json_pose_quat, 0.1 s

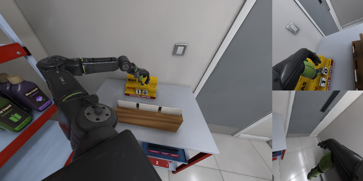R 405 -228 500, 0 0 -100, 100 0 0, 96, tips 15 -12 123, 21 106 124, 4 106 125, -13 107 122, -28 104 102. L 400 474 192, 17 1 -99, -98 9 -17, 14, tips 15 -32 124, 23 -62 125, 7 -61 125, -10 -40 66, -21 -39 59. Base. Head 57 41. Camera 67 72 579, 41 63 -66, 84 -55 0
{"right": {"position": [0.405, -0.228, 0.500], "rotation": [0.001, -0.708, -0.707, 0.001], "gripper": 0.096, "thumb": [0.015, -0.012, 0.123], "index": [0.021, 0.106, 0.124], "middle": [0.004, 0.106, 0.125], "ring": [-0.013, 0.107, 0.122], "little": [-0.028, 0.104, 0.102]}, "left": {"position": [0.400, 0.474, 0.192], "rotation": [0.068, -0.673, 0.734, -0.053], "gripper": 0.014, "thumb": [0.015, -0.032, 0.124], "index": [0.023, -0.062, 0.125], "middle": [0.007, -0.061, 0.125], "ring": [-0.010, -0.040, 0.066], "little": [-0.021, -0.039, 0.059]}, "base": [0.000, 0.000, 0.000], "head": [0.991, 0.719]}

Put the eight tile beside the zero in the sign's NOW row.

{"left": {"position": [0.387, 0.461, 0.191], "rotation": [0.061, -0.564, 0.821, -0.066]}, "head": [0.989, 0.719]}
